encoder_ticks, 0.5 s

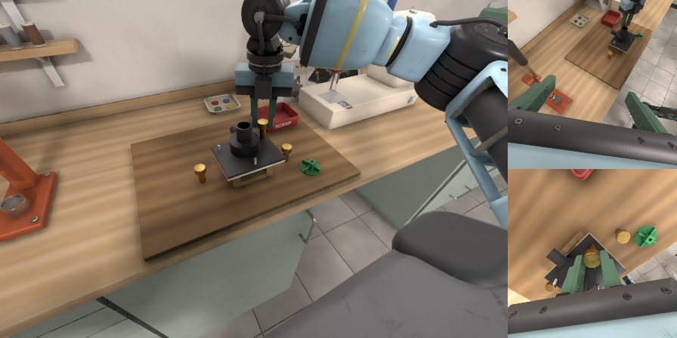R joints 131 43 -92 86 -81 98 77, 563 -266 1027, 0 1 -100, -56 -83 0, 25. L joints 117 49 -32 99 -74 99 -14, 483 240 1275, 37 -65 -67, -92 -36 -16, 110. Torso joints 397. Base. Head -29 45. Camera 188 -39 1305, 63 -34 -70, -48 -88 0
3534,2533,1005,3022,1132,3161,2929,25,3379,2611,1688,3176,1207,3171,1887,110,397,0,0,2048,1724,2556

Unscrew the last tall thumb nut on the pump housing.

3513,2531,1036,3020,1111,3173,2201,20,3376,2612,1688,3176,1207,3170,1885,110,398,0,0,2048,1724,2556
